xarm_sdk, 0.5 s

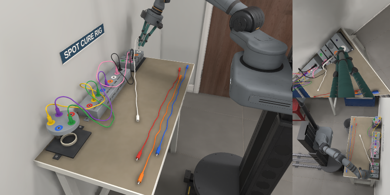R 670 -323 103, 40 22 -89, 5 -98 -21, 15. Base. Camera 234 837 632, 26 -75 -61, -95 -32 -1
arm.set_servo_cartesian([670.4, -323.1, 102.9, -166.5, -23.9, -2.4])
arm.set_gripper_position(102)
base.move(0.0, 0.0, 0.0)

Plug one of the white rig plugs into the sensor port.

arm.set_servo_cartesian([671.4, -322.6, 89.9, -166.0, -23.7, -2.1])
arm.set_gripper_position(40)
base.move(0.1, 0.0, 0.0)
